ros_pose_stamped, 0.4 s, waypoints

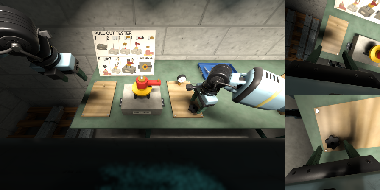R 414 -292 69, -1 0 -100, 100 9 -1, 70. L 429 276 253, 33 3 -94, 8 -100 0, 68. Base. Head 0 53. Camera 126 0 542, 60 0 -80, 0 -100 0
right_pose: {position: {x: 0.4137, y: -0.2924, z: 0.0686}, orientation: {x: -0.673, y: -0.740, z: 0.004, w: 0.005}}
right_gripper: {position: 0.0700}
left_pose: {position: {x: 0.4293, y: 0.2761, z: 0.2533}, orientation: {x: -0.985, y: -0.038, z: -0.168, w: 0.006}}
left_gripper: {position: 0.0678}
base: {forward: 0.0000, left: 0.0000, turn_left: 0.000}
head: {pan: 0.000, tilt: 0.926}

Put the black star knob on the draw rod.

right_pose: {position: {x: 0.4131, y: -0.2915, z: 0.0306}, orientation: {x: -0.673, y: -0.740, z: 0.003, w: -0.001}}
right_gripper: {position: 0.0678}
left_pose: {position: {x: 0.4292, y: 0.2759, z: 0.2530}, orientation: {x: -0.985, y: -0.038, z: -0.168, w: 0.006}}
